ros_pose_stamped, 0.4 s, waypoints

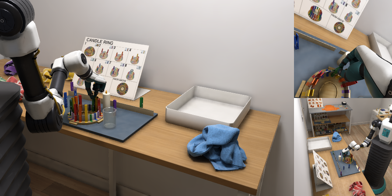R 482 -325 97, 12 4 -99, 75 -66 6, 0, tips 16 40 124, 18 56 125, 6 46 63, -10 43 55, -22 42 51. Base. Camera -810 -501 586, 93 -4 -36, -3 -100 3
pose: {position: {x: 0.4824, y: -0.3251, z: 0.0972}, orientation: {x: 0.909, y: 0.412, z: 0.064, w: 0.006}}
gripper: {position: 0.0000}
thumb: {thumb_x: 0.0164, thumb_y: 0.0396, thumb_z: 0.1236}
index: {index_x: 0.0176, index_y: 0.0558, index_z: 0.1253}
middle: {middle_x: 0.0064, middle_y: 0.0456, middle_z: 0.0626}
ring: {ring_x: -0.0105, ring_y: 0.0433, ring_z: 0.0555}
little: {little_x: -0.0219, little_y: 0.0419, little_z: 0.0507}
base: {forward: 0.0000, left: 0.0000, turn_left: 0.000}

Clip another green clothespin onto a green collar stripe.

pose: {position: {x: 0.4825, y: -0.3249, z: 0.0961}, orientation: {x: 0.909, y: 0.412, z: 0.063, w: 0.006}}
gripper: {position: 0.0032}
thumb: {thumb_x: 0.0162, thumb_y: 0.0339, thumb_z: 0.1240}
index: {index_x: 0.0173, index_y: 0.0610, index_z: 0.1250}
middle: {middle_x: 0.0064, middle_y: 0.0456, middle_z: 0.0625}
ring: {ring_x: -0.0108, ring_y: 0.0437, ring_z: 0.0552}
little: {little_x: -0.0205, little_y: 0.0401, little_z: 0.0522}
base: {forward: 0.0000, left: 0.0002, turn_left: 0.000}
